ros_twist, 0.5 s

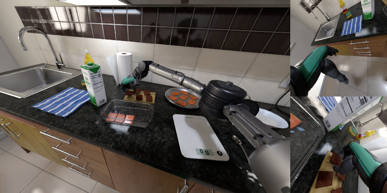R 712 -127 955, 23 -12 -97, 53 85 2, 23, tips 15 20 124, 15 74 125, 7 44 67, -10 41 59, -22 40 54. L 350 426 1137, 0 0 -100, -100 0 0, 96, tips 15 12 123, 21 -106 124, 4 -106 125, -13 -107 122, -28 -104 102. Base. Head -19 25. Camera 153 -29 1295, 78 -29 -55, -32 -95 5

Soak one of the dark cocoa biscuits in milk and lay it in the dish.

right_twist: {linear: {x: -0.013, y: -0.008, z: 0.025}, angular: {x: 0.00, y: 0.00, z: 0.00}}
right_gripper: {position: 0.009}
right_thumb: {thumb_x: 0.000, thumb_y: 0.000, thumb_z: 0.000}
right_index: {index_x: 0.000, index_y: 0.000, index_z: 0.000}
right_middle: {middle_x: 0.000, middle_y: 0.000, middle_z: 0.000}
right_ring: {ring_x: 0.000, ring_y: 0.000, ring_z: 0.000}
right_little: {little_x: 0.000, little_y: 0.000, little_z: 0.000}
left_twist: {linear: {x: 0.000, y: 0.000, z: 0.000}, angular: {x: 0.00, y: 0.00, z: 0.00}}
left_gripper: {position: 0.096}
left_thumb: {thumb_x: 0.000, thumb_y: 0.000, thumb_z: 0.000}
left_index: {index_x: 0.000, index_y: 0.000, index_z: 0.000}
left_middle: {middle_x: 0.000, middle_y: 0.000, middle_z: 0.000}
left_ring: {ring_x: 0.000, ring_y: 0.000, ring_z: 0.000}
left_little: {little_x: 0.000, little_y: 0.000, little_z: 0.000}
cmd_vel: {linear: {x: 0.000, y: 0.000}, angular: {z: 0.000}}
head: {pan: 0.00, tilt: 0.00}
